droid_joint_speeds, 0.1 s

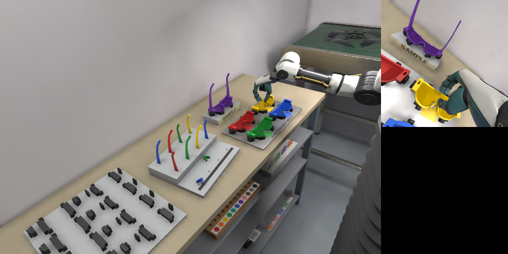R joints 19 32 79 22 -63 14, 527 -486 54, 0 0 -100, 95 -32 0, 17, tips 15 31 124, 24 63 125, 7 63 125, -10 40 66, -22 39 60. Torso joints 433. Base. Camera 345 667 697, 37 -74 -56, -92 -39 -9

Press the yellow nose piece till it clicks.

[-0.02, -0.04, -0.12, -0.01, 0.13, -0.04, 0.82, 0.000, 0.000, 0.000, 0.000, 0.000, 0.000, 0.000, 0.000, 0.000, 0.000, 0.000, 0.000, 0.000, 0.000, 0.000, 0.000, 0.000, 0.000, 0.00]
